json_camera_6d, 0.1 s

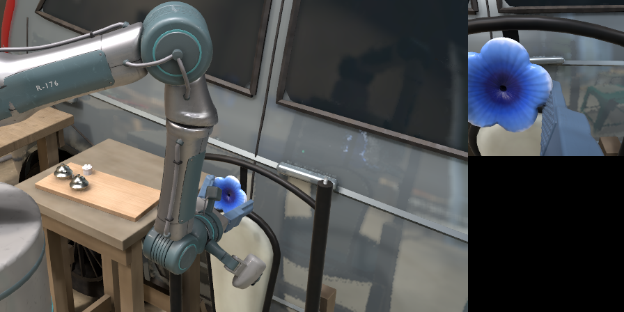R 22 105 1375, 54 -23 81, 75 56 -34, 83. Base. Camera 1623, 3 -89 -46
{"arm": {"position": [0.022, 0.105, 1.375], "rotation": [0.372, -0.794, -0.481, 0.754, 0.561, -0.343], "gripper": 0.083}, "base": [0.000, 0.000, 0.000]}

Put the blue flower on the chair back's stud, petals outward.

{"arm": {"position": [0.024, 0.104, 1.377], "rotation": [0.372, -0.794, -0.481, 0.754, 0.561, -0.343], "gripper": 0.078}, "base": [0.000, 0.000, 0.000]}
